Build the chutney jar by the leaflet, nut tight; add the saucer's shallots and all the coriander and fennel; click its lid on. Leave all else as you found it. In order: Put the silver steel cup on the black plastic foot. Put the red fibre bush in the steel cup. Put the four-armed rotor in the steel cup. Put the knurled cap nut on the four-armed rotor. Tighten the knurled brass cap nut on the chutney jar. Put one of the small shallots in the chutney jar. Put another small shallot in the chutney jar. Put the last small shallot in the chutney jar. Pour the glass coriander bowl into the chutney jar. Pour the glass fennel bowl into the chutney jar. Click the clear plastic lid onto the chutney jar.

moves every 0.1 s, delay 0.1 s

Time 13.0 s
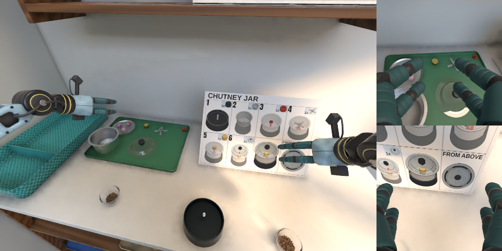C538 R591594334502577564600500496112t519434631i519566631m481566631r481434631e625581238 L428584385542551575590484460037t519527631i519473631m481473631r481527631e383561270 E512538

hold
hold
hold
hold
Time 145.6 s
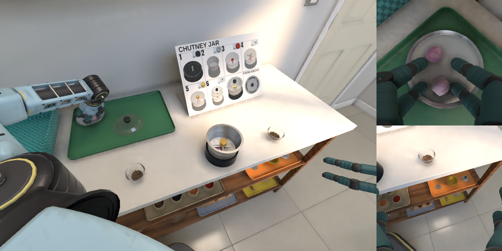C548 R607592298496564576600500505112t519421623i519579623m481579623r481421623e615587186 L396630381447581524542501591025t519521631i519479631m481476631r481522631e399556302 E532548

Lt500495500i500505500m500505500
Lt500495500i500505500m500501500r500495500
Lt500495500i500505500m500499500r500495500
Lt500495500i500505500m500499500r500495500
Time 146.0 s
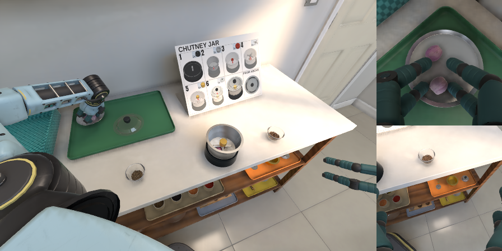C548 R607591298496564576600500505112t519421623i519579623m481579623r481421623e615587186 L396630381447581524542501591013t519515631i519485631m481478631r481518631e399556302 E532548

Lt500495500i500505500r500495500
Lt500495500i500505500r500495500
Lt500495500i500505500r500495500
Lt500495500i500505500r500495500
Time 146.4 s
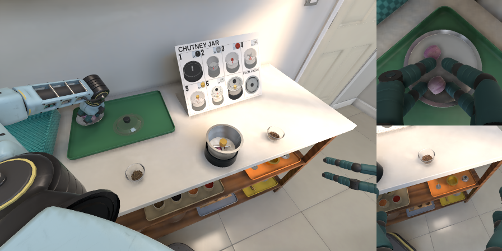C548 R607591298496564576600500505112t519421623i519579623m481579623r481421623e615587186 L396630381447581525542500591003t519509631i519489631m481476631r481516631e399556302 E532548

Lt500496500i500505500r500500499
Lt500498499i500503499m500504499r500496499
Lt500498498i500504498m500506499r500494498
Lt500497498i500505497m500507499r500492498
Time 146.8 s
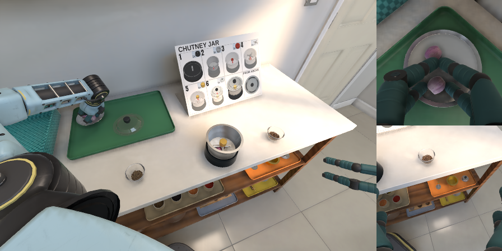C548 R607591298496564576600500505112t519421623i519579623m481579623r481421623e615587186 L396630381447581525542500591000t519506632i519492632m481477631r481515631e398556302 E532548

hold
hold
hold
hold
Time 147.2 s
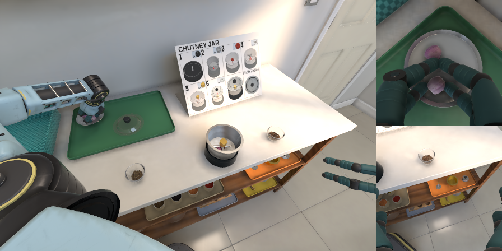C548 R607591298496564576600500505112t519421623i519579623m481579623r481421623e615587186 L396630381447581524542500591000t519506631i519493631m481477631r481514631e399556302 E532548

hold
L502486499500501500500
L508469499500504500500
L526452500501512500500
L545444499501522500500e493500485
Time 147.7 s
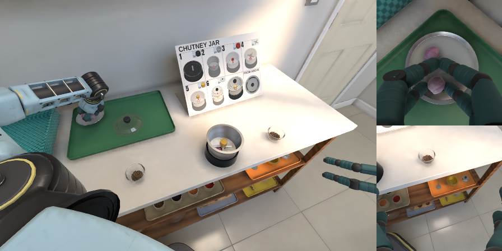C548 R607591298497565576600500505112t519421623i519579623m481579623r481421623e615587185 L399623381449582526546500589000t519506631i519493631m481477631r481514631e398556299 E532548

L563445497500529501500e495502490
L574451496500533501500
L580459495500534501500i500504498
L584465493500535500500t500498499
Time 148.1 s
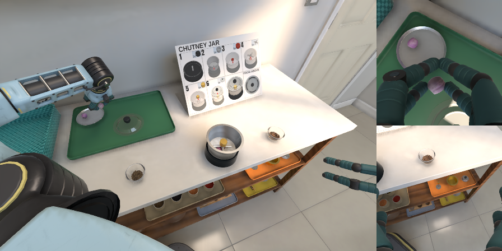C548 R607591298497564576600500505112t519421623i519579623m481579623r481421623e615587186 L419608381459581541571500570000t519506631i519493631m481477631r481514631e396556297 E532548

L586470491500535500500
L587474488500535500500
L588478485500535500500
L589480483500535500500
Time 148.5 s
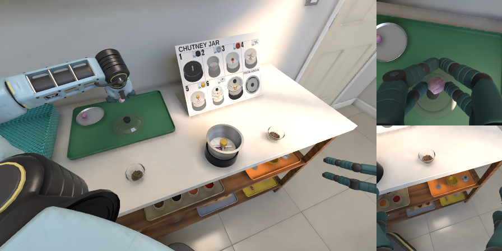C548 R607591298497564576600500505112t519421623i519579623m481579623r481421623e615587186 L442601379474581552589500545000t519506631i519493630m481477631r481514631e398555300 E532548

L589483480500535500500
L588486476500535499500
L587488472500536499500
L586491468500536499500i500503498
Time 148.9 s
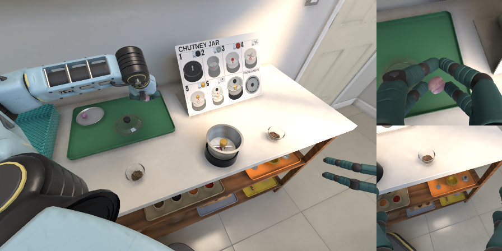C548 R607591298497564576600500505112t519421623i519579623m481579623r481421623e615587186 L473595372496581558600501506000t519506631i519493630m481477631r481514631e404553309 E532548

Re500501500 L585493464500536499500e528492529
L583497460500535500500
L580501454500535500500
L576505449500535500500
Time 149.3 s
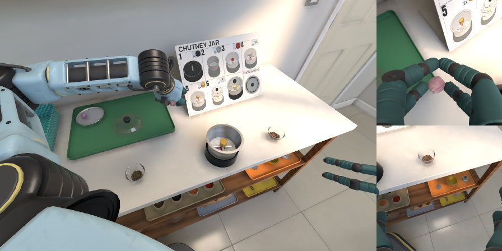C548 R607591298497564576600500505112t519421623i519579623m481579623r481421623e615587186 L499594361517581556595501470000t519506630i519493630m481477631r481514631e413551318 E532548

L572511444499536499500
L568516441499535499500e535497522
Re501499500 L562522442499531499500e539501522
L556526447500526499500e542503521
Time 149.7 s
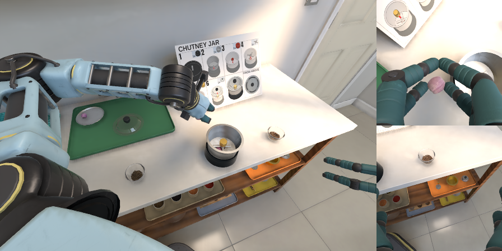C548 R607591298497564576600500505112t519421623i519579623m481579623r481421623e615586186 L518597347534581547581501441000t519506630i519493630m481477631r481514631e421550324 E532548

L544525460500518499500
L532521472
L519513484i500504499
hold
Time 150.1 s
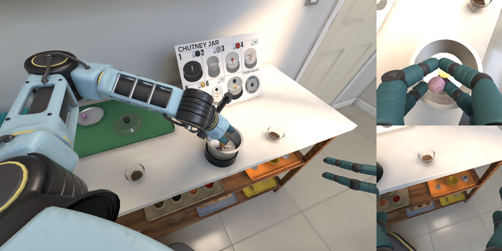C548 R607591298497564576600500505112t519421623i519579623m481579623r481421623e615586185 L532605334542581540569500427000t519506630i519493630m481477631r481514631e435552330 E532548

hold
hold
hold
hold
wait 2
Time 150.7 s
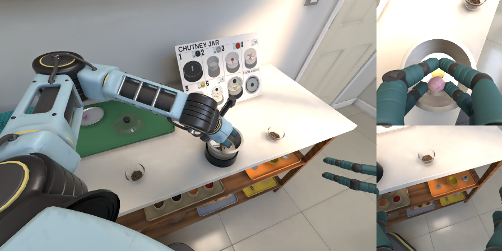C548 R607591298496564576600500505112t519421623i519579623m481579623r481421623e615586185 L533606334543581540568500427000t519506630i519493630m481477631r481514631e436552331 E532548

L498500500
hold
hold
hold
L501509501493500507500
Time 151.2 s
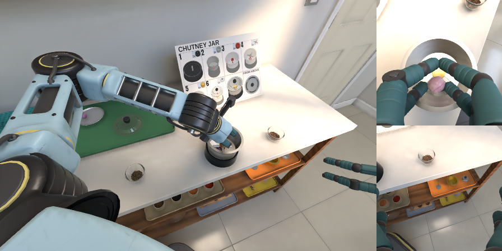C548 R607591298496564576600500505112t519421623i519579623m481579623r481421623e615586185 L533606334543581540568500427000t519506630i519493630m481477631r481514631e436552331 E532548

L502517502487500514500
L503523503485500516500
L503524502487500514500t500499499i500503498r500494498
L501517500t500503500i500498500m500505499r500497499
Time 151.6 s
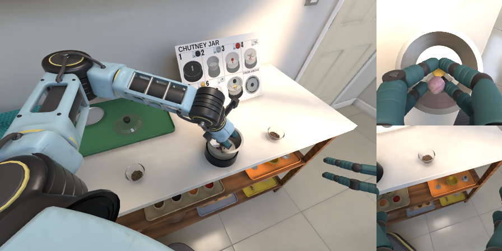C548 R607591298497564576600500505112t519421623i519579623m481579623r481421623e615586185 L533611334532590530568500427000t519506630i519493630m481477631r481514631e440552332 E532548

Lt500512501i500489501m500502500r500504500
L499503499498500502500t500517501i500484501m500501500r500508500
Lr500508500
Lr500507500
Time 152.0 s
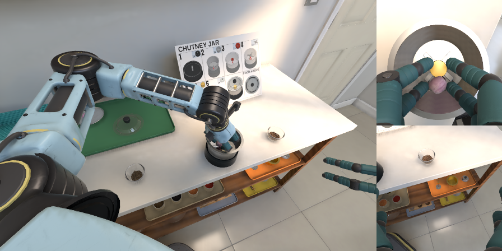C548 R607591298497564576600500505112t519421623i519579623m481579623r481421623e615586185 L534615334527593525568500427020t519519631i519482631m481478631r481519631e443553333 E532548

Lr500503500
hold
hold
Lt500499500i500501500
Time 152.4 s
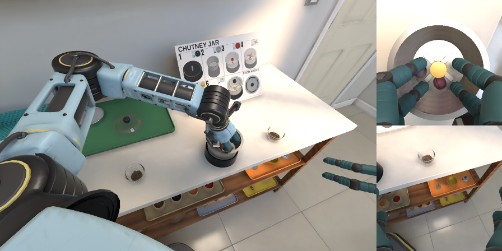C548 R607591298496564576600500505112t519421623i519579623m481579623r481421623e615586185 L534615334527593525568500427030t519524631i519477631m481478631r481523631e444553333 E532548

hold
hold
hold
hold
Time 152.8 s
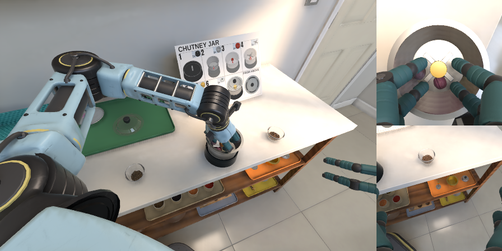C548 R607591298496564576600500505112t519421623i519579623m481579623r481421623e615586185 L534615334527593525568500427028t519523631i519478631m481478631r481523631e444553333 E532548

L499500499
L499495499t500507500i500493500m500493500r500507500
L499481499
L494465501501498499500
L481453506501493499500
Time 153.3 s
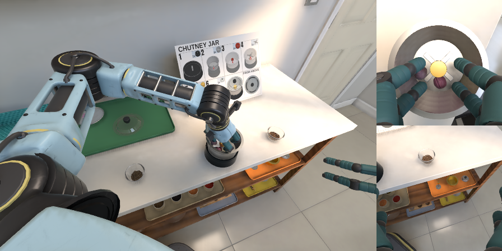C548 R607591298496564576600500505112t519421623i519579623m481579623r481421623e615586185 L534612334527593525568500427039t519528631i519473631m481473631r481528631e443552332 E532548

L465449512502488499500
L447454518502482498500m500499500
L434462522503478498500
L425471525503475498500
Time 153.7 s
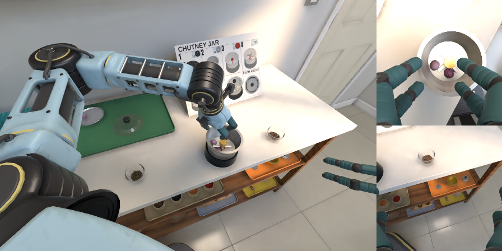C548 R607591298496564576600500505112t519421623i519579623m481579623r481421623e615586185 L526599337526592529575500434042t519530631i519471631m481471631r481530631e435548330 E532548

L421478526503473499500
L419484526503473499500
L419489526503473500500
L418492526504473500500
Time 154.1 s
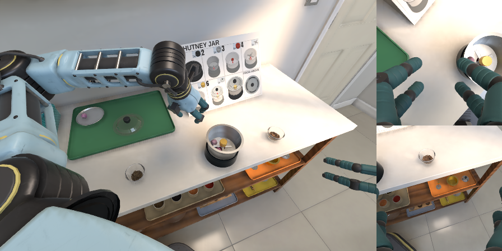C548 R607591298496564576600500505112t519421623i519579623m481579623r481421623e615586185 L503591346519590538590499456042t519530631i519471631m481471631r481530631e416549320 E532548

L418496526504472500500
L417498525504472500500
Re500501501 L417501525504472501500e468515453
L417503525504473501500
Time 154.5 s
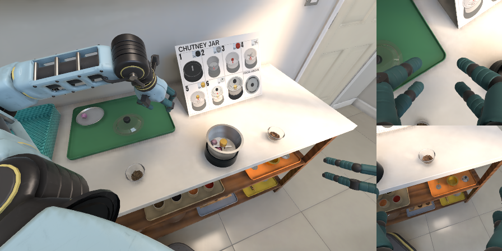C548 R607591298496564576600500505112t519421623i519579623m481579623r481421623e615586186 L475589355507589546599499486042t519530631i519471631m481471631r481530631e399554302 E532548

L417505525504473501500
L417508525504472501500
L417510525505472502500e487509467
L417512524505472502500e490508471
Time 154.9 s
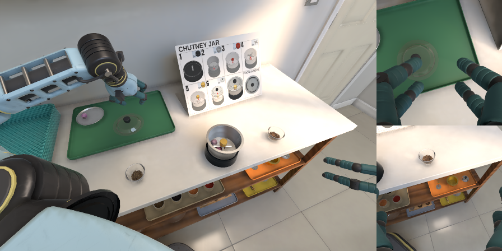C548 R607591298496564576600500505112t519421623i519579623m481579623r481421623e615586186 L454590362495587549599499510042t519530631i519471631m481471631r481530631e394557292 E532548

L418515524504472503500e493505479
L418518524504472503500e495503484
L419521523504472503500e497501490
L420524523504472503500e499501496
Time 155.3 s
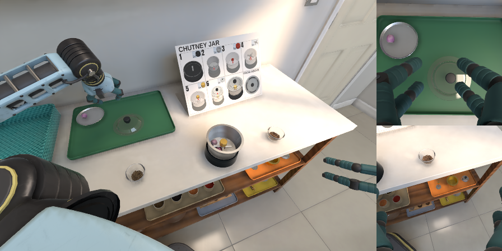C548 R607591298496564576600500505112t519421623i519579623m481579623r481421623e615586186 L429595370480585549592500538042t519530631i519471631m481471631r481530631e392559285 E532548

L421528522504472503500e500501500
L423533522504472504500
L428537520504474504500
L438537517503480504500
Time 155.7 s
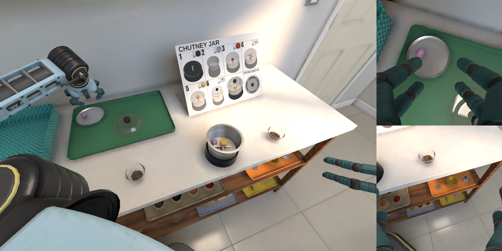C548 R607591298496564576600500505112t519421623i519579623m481579623r481421623e615586186 L405603378464583544577500563042t519530631i519471631m481471631r481530631e391559284 E532548

L451534514502487503500
L465527509
L477519505
L487511502
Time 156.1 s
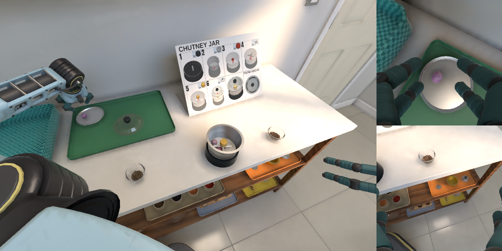C548 R607591298497564576600500505112t519421623i519579623m481579623r481421623e615586186 L387614383455581538565501576042t519530631i519471631m481471631r481530631e393558289 E532548

hold
hold
hold
hold
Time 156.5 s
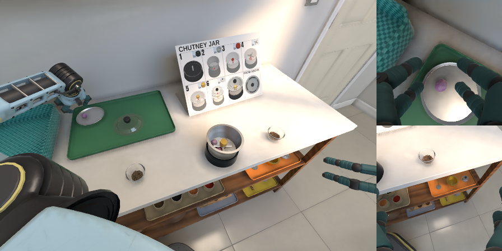C548 R607591298497564576600500505112t519421623i519579623m481579623r481421623e615586186 L385617384454580538564501577042t519530631i519471631m481471631r481530631e393558289 E532548

hold
hold
L501498499
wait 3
L501509499501500500500t500497500i500503500m500503500r500497500
L501520500t500497499i500505499m500505499r500495499
L501530500t500496499i500506499m500506499r500494499
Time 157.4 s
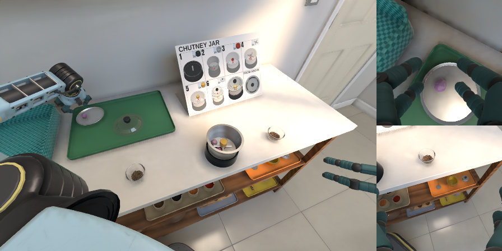C548 R607591298497564576600500505112t519421623i519579623m481579623r481421623e615586186 L385618384454580538564500577040t519528631i519472631m481472631r481529631e393557290 E532548

L501533499i500503499m500503499r500497499e504503509
L501530499t500497499i500504499m500504499r500496499
L501524499t500500501i500499501m500499501r500500501
L500515498r500501501
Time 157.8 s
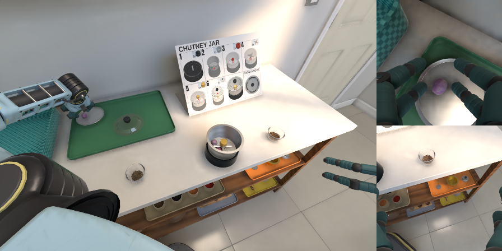C548 R607591298497564576600500505112t519421623i519579623m481579623r481421623e615586186 L385627384454580538564500577032t519525630i519477630m481476630r481524630e394558292 E532548

Lt500501501i500498501m500498501
L500503498r500501500
Lr500501500
Lm500498500r500501500
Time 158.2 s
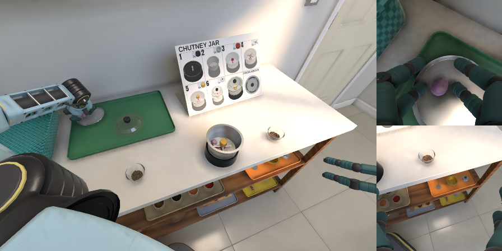C548 R607591298496564576600500505112t519421623i519579623m481579623r481421623e615586186 L385630384454580539564500577034t519526631i519475631m481476631r481525631e394558294 E532548

Lt500495500i500505500m500504500r500496500
hold
Lt500495500i500505500r500496500
Lt500494500i500505500m500505500r500495500
Lt500495500i500505500r500495500
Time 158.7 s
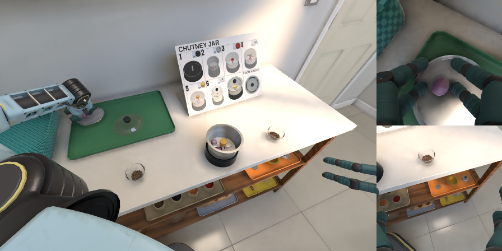C548 R607591298496564576600500505112t519421623i519579623m481579623r481421623e615586186 L385629384454580539564500577025t519521631i519479631m481477631r481523631e394558294 E532548

Lt500495500i500505500m500505500r500501500
Lt500494500i500505500r500501500
Lt500495500i500505500m500505500
Lt500494500i500505500
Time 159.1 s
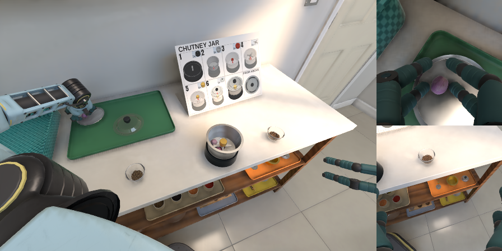C548 R607591298496564576600500505112t519421623i519579623m481579623r481421623e615586186 L385629384454580538564500577014t519515631i519484631m481479631r481522631e394558294 E532548

Lt500494500i500505500m500499500
Lt500494500i500505500m500499500
Lt500495500i500505500
Li500505500
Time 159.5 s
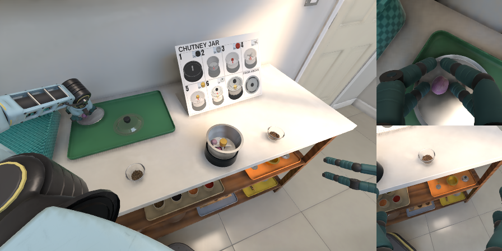C548 R607591298496564576600500505112t519421623i519579623m481579623r481421623e615586186 L385630384454580538564500577000t519507631i519491631m481479631r481522631e394558294 E532548

Lt500498499i500503499m500502500r500498500
Lt500496498i500506497m500506499r500495499
hold
Lr500495499
hold
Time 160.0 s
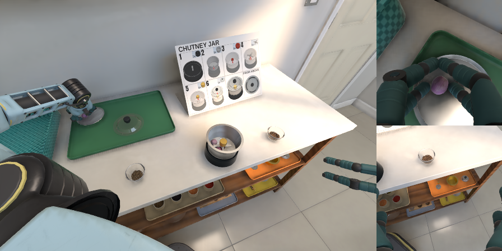C548 R607591298496564576600500505112t519421623i519579623m481579623r481421623e615586186 L385630384454580538564500577000t519505631i519493631m481481630r481519630e394558294 E532548

hold
hold
hold
hold
Li500504498
hold
hold
hold
Lt500497499
hold
Lt500498499i500504498
hold
hold
hold
hold
hold
hold
hold
hold
hold
hold
hold
hold
hold
Li500503499
Lt500498499
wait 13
L502486499
L507469499501501499500
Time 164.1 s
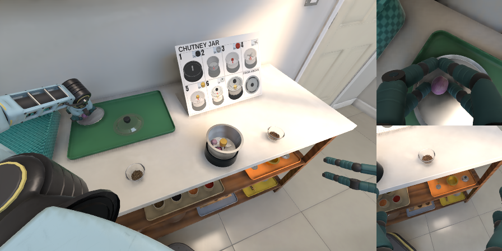C548 R607591298496564576600500505112t519421623i519579623m481579623r481421623e615586186 L385630384454580538564500577000t519505631i519492631m481482630r481519630e394558293 E532548

L523450497501505500500
L541441493501509500500
L558442489500512500500i500503498e496501489
L570449486500513500500e499502497
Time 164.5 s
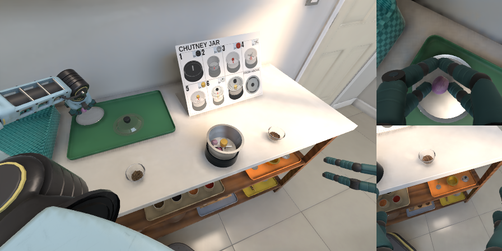C548 R607591298497564576600500505112t519421623i519579623m481579623r481421623e615586186 L393616383456580541568499573000t519505631i519492631m481482630r481519630e393557288 E532548

L577458485500514500500e502500505
L581465483500515501500e504498511
L584470481500515501500e507496518
L585475479499515500500e510496524
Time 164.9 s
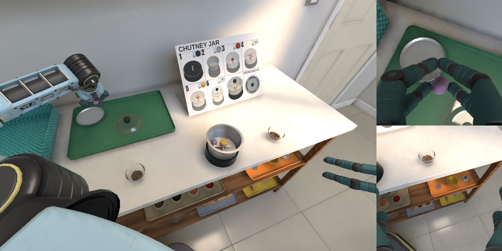C548 R607591298497564576600500505112t519421623i519579623m481579623r481421623e615586186 L413605380462580547577499564000t519505631i519492630m481483630r481519630e393558289 E532548

L586479476499514500500e514495530
L587482475499515500500
L587485473500515500500
L587488472500515500500
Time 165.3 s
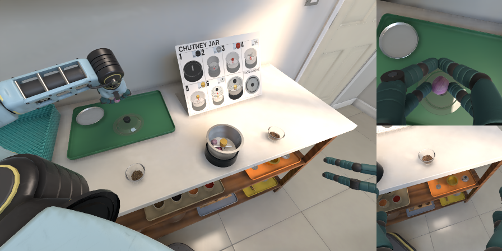C548 R607591298497564576600500505112t519421623i519579623m481579623r481421623e615586186 L442597373470580552587500549000t519505631i519492630m481483630r481519630e398556300 E532548

L586491470500515500500
L586494468499515500500
L585496466499515500500
L585498465499515499500e555486547
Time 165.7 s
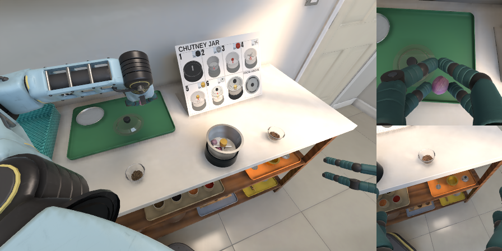C548 R607591298497564576600500505112t519421623i519579623m481579623r481421623e615586186 L465594365477579556593501537000t519505631i519492630m481483630r481519630e405553310 E532548

L584501463500515499500e561484544
L584503461500515499500i500504499
L582506459500515500500
L581509458499515500500
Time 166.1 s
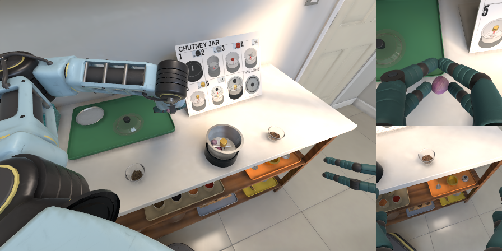C548 R607591298497564576600500504112t519421623i519579623m481579623r481421623e615586186 L494594354487579559598501521000t519505631i519492630m481483630r481519630e428547327 E532548

L580514457499515500500
L578519457499515499500
L574523459500513499500
L567525463500510499500
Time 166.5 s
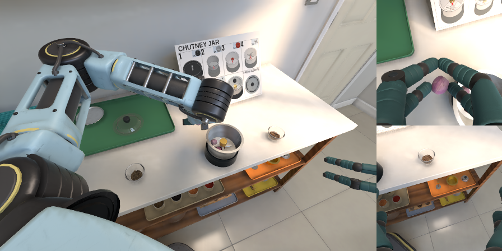C548 R607591298497564576600500504112t519421623i519579623m481579623r481421623e615586186 L515598343494580560600501508000t519505631i519492631m481483630r481519630e446547333 E532548

L552522472
L536517481
L520510489
hold
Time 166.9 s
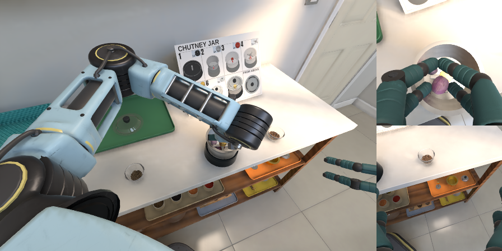C548 R606591298497564576600500504112t519421623i519579623m481579623r481421623e615586186 L533604334499579561600502500000t519505631i519492631m481483630r481519630e465550333 E532548

L502502497
hold
hold
hold
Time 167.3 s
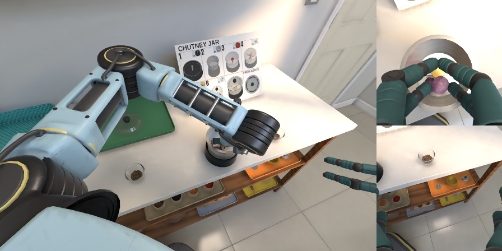C548 R607591298496564576600500505112t519421623i519579623m481579623r481421623e615586186 L536606332500580561600501499000t519505631i519492631m481482630r481519630e468551333 E532548

hold
hold
L498500500
Lt500499499
hold
L498500500
Lt500498499
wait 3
L499501500498501500500
L499507502489501500500
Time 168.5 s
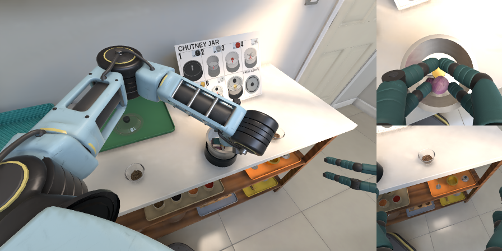C548 R607591298496564576600500505112t519421623i519579623m481579623r481421623e615586186 L535606333500580561600501499000t519506630i519492630m481482630r481519630e467551333 E532548

L498515504480500499500
L498521505477500499500
L498522505480500499500
L498517503487500499500t500503500i500498500m500501500r500499500
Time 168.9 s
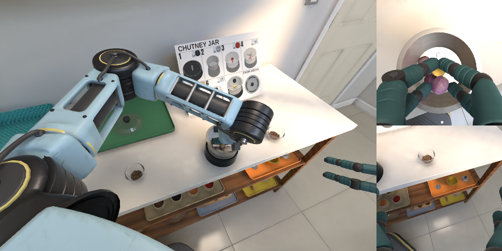C548 R607591298496564576600500505112t519421623i519579623m481579623r481421623e615586186 L535610333500588548600501499000t519506630i519492630m481483630r481519630e464553334 E532548

Lt500512501i500490501m500497501r500502501
Lt500517501i500484501m500495501r500503501
Lt500515500
Lt500508500i500491500r500502500
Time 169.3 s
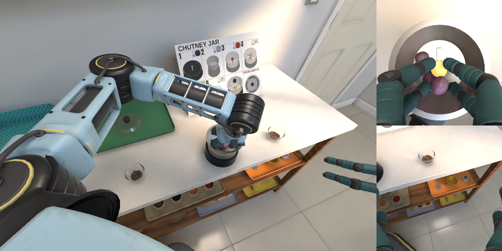C548 R607591298496564576600500505112t519421623i519579623m481579623r481421623e615586186 L535614334501593538600500499019t519518631i519482631m481480631r481521631e461555334 E532548

hold
hold
hold
Lt500499500i500501500
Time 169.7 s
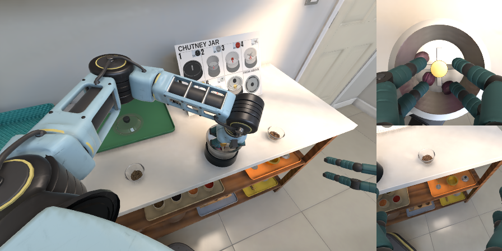C548 R607591298496564576600500505112t519421623i519579623m481579623r481421623e615586186 L535614334501593538600500499030t519523631i519476631m481478631r481522631e461555334 E532548

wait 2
Rt500501500i500499500m500499501
Rt500504502i500496502m500496503r500503502
Rt500508505i500492505m500491506r500508505
Rt500511507i500489507m500489507r500511507
